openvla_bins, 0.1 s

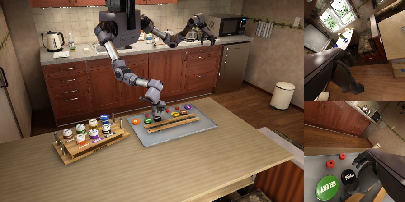R 34 89 1477, -1 88 48, 44 -43 79, 60, tips 15 9 124, 24 84 125, 5 84 125, -11 40 66, -27 38 59. L 463 -478 1845, 0 88 48, -82 -28 51, 66, tips 15 -6 125, 24 -88 125, 5 -87 126, -11 -40 66, -27 -38 59. Base. Camera 1673, 1 -88 -48

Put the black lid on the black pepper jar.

129 129 129 128 128 128 159 128 128 128 128 128 128 128 128 128 128 128 128 128 128 128 128 128 128 128 128 128 176 128 128 128 128 128 128 128 128 128 128 128 128 128 128 128 128 128 128
